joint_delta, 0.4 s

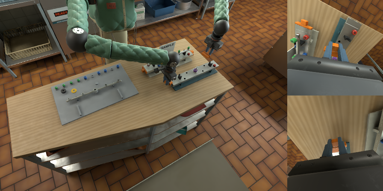R joints 95 11 -103 86 96 -78 -24, 785 157 85, -1 0 -100, -99 -15 1, 19. L joints 112 76 -115 109 94 -85 -39, 678 527 147, -1 -1 -100, 95 32 -1, 19. Torso joints 630. Base. Camera 1357 -246 938, -50 22 -84, 33 94 5

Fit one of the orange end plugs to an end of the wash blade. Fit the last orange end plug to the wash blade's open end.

R500500500500500500500481 L466524494410479526326482 T501 B500500500
